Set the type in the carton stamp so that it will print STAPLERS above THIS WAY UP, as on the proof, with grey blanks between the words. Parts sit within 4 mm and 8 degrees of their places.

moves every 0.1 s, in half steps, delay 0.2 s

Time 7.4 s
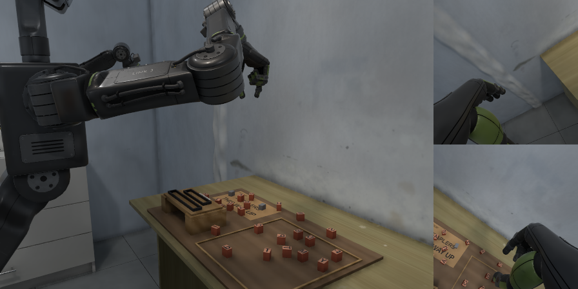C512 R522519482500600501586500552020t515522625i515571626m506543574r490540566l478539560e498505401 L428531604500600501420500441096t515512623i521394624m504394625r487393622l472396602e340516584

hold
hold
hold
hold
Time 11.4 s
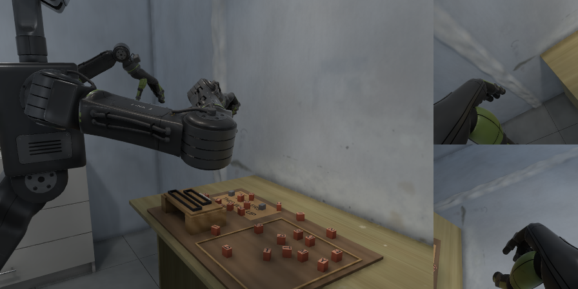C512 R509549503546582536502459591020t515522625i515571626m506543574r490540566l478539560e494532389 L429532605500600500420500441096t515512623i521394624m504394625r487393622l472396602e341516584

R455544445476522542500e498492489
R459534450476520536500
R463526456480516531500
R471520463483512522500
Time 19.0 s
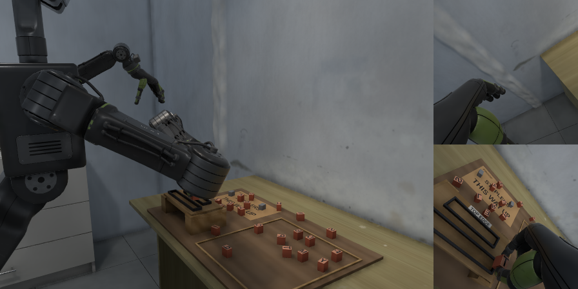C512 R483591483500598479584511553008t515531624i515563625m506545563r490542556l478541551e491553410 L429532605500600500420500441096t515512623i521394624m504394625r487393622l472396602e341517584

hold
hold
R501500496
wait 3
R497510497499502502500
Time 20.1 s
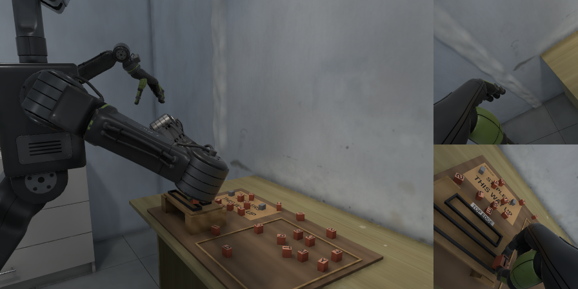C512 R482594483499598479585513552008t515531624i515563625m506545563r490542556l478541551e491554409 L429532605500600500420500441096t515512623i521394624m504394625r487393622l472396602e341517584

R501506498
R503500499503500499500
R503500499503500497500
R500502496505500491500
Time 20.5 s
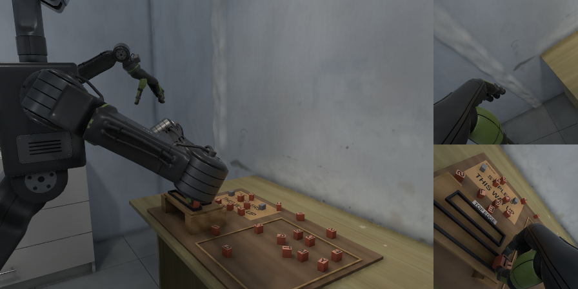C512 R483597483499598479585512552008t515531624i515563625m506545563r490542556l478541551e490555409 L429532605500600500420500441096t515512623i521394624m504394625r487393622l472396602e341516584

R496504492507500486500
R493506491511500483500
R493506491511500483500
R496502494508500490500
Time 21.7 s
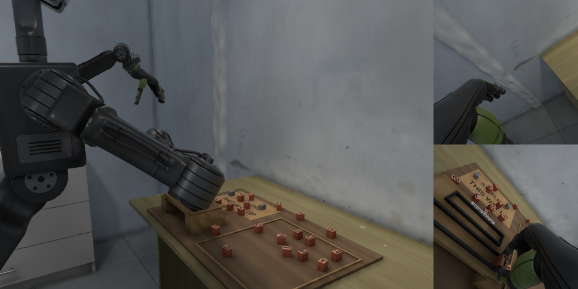C512 R482598482513598488585495552008t515531624i515563625m506545563r490543556l478541551e489557406 L429532605500600500420500441096t515512623i521394624m504394625r487393622l472396602e341516584

R501488496t500494500i500504500
R500480496t501494500i500505500m500499505r500499504l500500503
R499474497t501497500i500503500m500499506l500499503
R501474498t500496500i500504500m500500506r500499507l501498506
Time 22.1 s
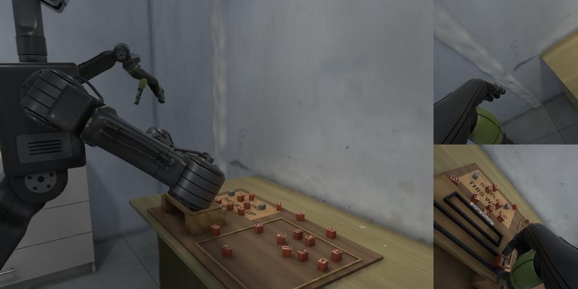C512 R482597482513598488585495552016t515525624i515568625m506544564r490541557l478541551e489557406 L429532605500600500420500441096t515512623i521394624m504394625r487393622l472396602e341516584

R510480497502504501500t500497500m500500506l500499504
R524486494504510501500m500500505r500500504l500500503
R545494489505518504500m500499504r500500502l500500502
R565500486509526505500m500500502r500500502l501499502e504486474
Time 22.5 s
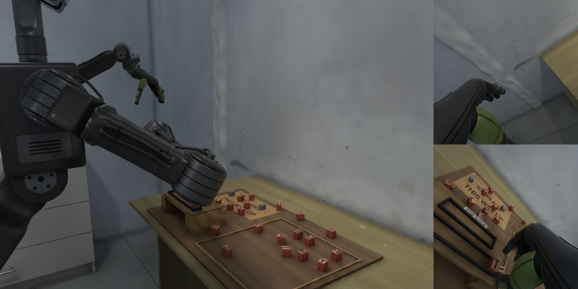C512 R484593482513599488586495550021t515522624i515572625m506544571r490540563l478539557e490555406 L429532605500600500420500441096t515512623i521394624m504394625r487393622l472396602e341516584

R590504482513538505500l501500501e503486469
R608508481518544504500l501500501
R613512478518546504500
R616514475518548503500
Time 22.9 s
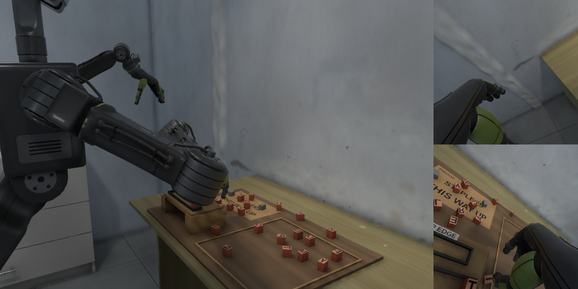C512 R500593479507600494596495529021t515521624i515572625m506543574r490540566l479539559e490553401 L429532605500600500420500441096t515512623i521394624m504394625r487393622l472396602e341516584

R616514475519550501500
R614516476520548499500e500500504
R615520479518548496500e503502514
R615520479519548494500e504506525
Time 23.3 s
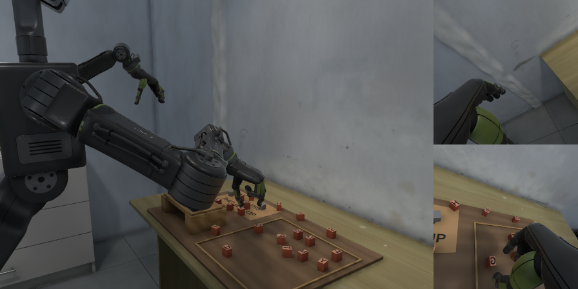C512 R528598474505600507599496487021t515521624i515572625m506543574r490540566l479539559e489553397 L429532605500600500420500440096t515512623i521394624m504394625r487393622l472396602e341516584

R613518478518548492500
R613516478516548491500
R612516480517548489500
R607516482515546489500
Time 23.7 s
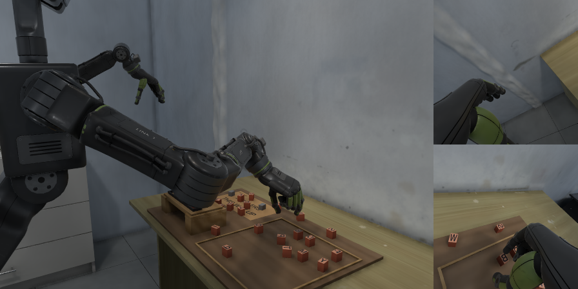C512 R550602470512598515590496456021t515521624i515572625m506543574r490540566l479539559e490554402 L429532605500600500420500441096t515512623i521394624m504394625r487393622l472396602e341517584

R593516486512540490500
R574512489510532491500
R550508491505522491500
R527506495503512493500
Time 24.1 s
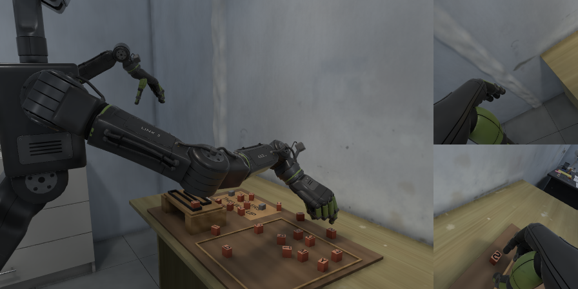C512 R573607466524595519571497429021t515521624i515572625m506543574r490540566l479539559e491554416 L429532605500600500420500441096t515512623i521394624m504394625r487393622l472396602e341517584

R511502498501506496500
hold
hold
hold
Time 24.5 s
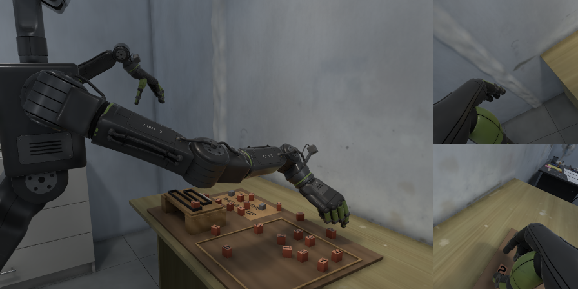C512 R578608465528594519564496423021t515521624i515572625m506543574r490540566l479539559e491552425 L429532605500600500420500441096t515512623i521394624m504394625r487393622l472396602e340517584

hold
hold
R498496499
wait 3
R494502498500510500500
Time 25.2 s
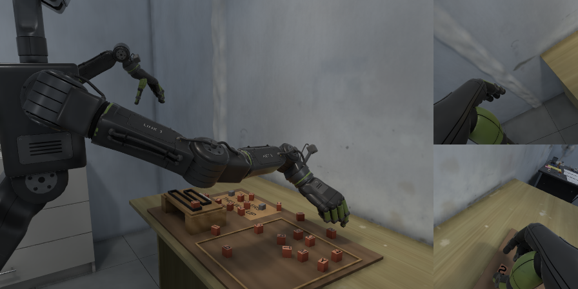C512 R578608465529594519564495423021t515521624i515572625m506543574r490540566l479539559e491552425 L429532605500600500420500441096t515512623i521394624m504394625r487393622l472396602e341517584

R490506498501522498500
R489506500501526498500
R492506499500522500500
R494516498502514501500
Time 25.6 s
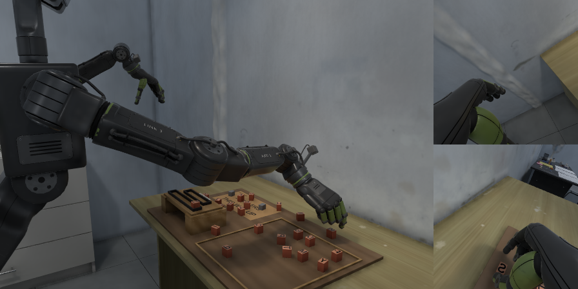C512 R577609465532594515554495416021t515521624i515572625m506543574r490540566l479539559e490552430 L429532605500600500420500441096t515512623i521394624m504394625r487393622l472396602e341517584

R497524497t500505500i500495500
R498520495
R499510497t500505500i500495500
R499504497t500504500i500495500
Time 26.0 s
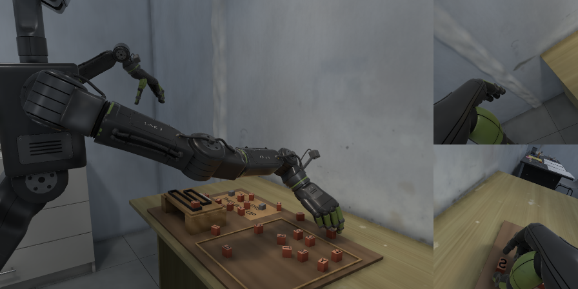C512 R576613465532594513549496413018t515524624i515570625m506543574r490540566l479539559e489551435 L429532605500600500420500441096t515512623i521394624m504394625r487393622l472396602e341517584

Rt500504500i500495500
Rt500504500i500495500
Rt500504500i500495500
Rt500502499i500497499
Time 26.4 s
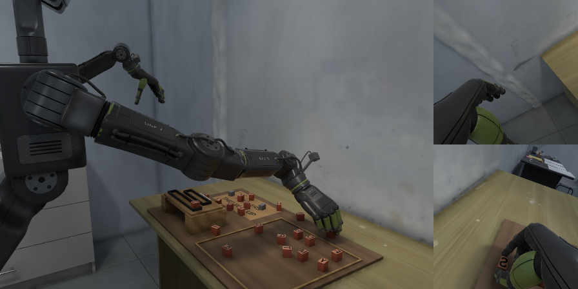C512 R576614465532594513549496413010t515529625i515564626m506543574r490540566l479539559e489552436 L429532605500600500420500441096t515512623i521394624m504394625r487393622l472396602e341517584

Rt500506498i501493498m500500499r500500499l500500499
Rt501510497i502490497m500500497r500500497l500500497
hold
R499494497t501510497m500500497r500500497l501501497
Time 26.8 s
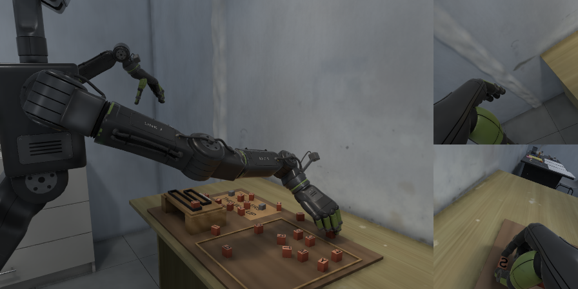C512 R576614465532594513549496413008t515529624i515562625m507544573r490540565l479539559e489552436 L429532605500600500420500441096t515512623i521394624m504394625r487393622l472396602e341517584

R497488497m500500497r500500497l501501498
R497482497m500500497l501501498
R497478497i501490497m500500497r500500497l500500498
R494476500500498500500
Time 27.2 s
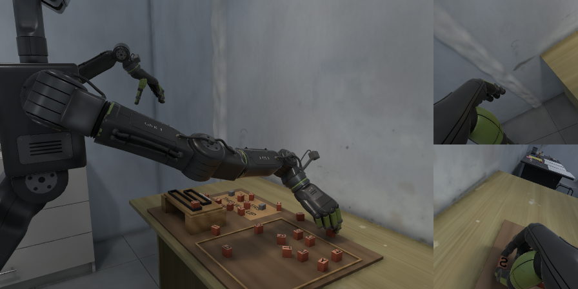C512 R576613465532594513549496413008t515530624i516562625m507544569r490540561l479540555e489552435 L429532605500600500420500441096t515512623i521394624m504394625r487393622l472396602e341517584

R485476501500492500500m500500497r500501497l500500498e508502467
R470478506502484501500e506510445
R451480511501476503500m500500497r500501498l500501498e501518430
R430480516503464503500e497522416
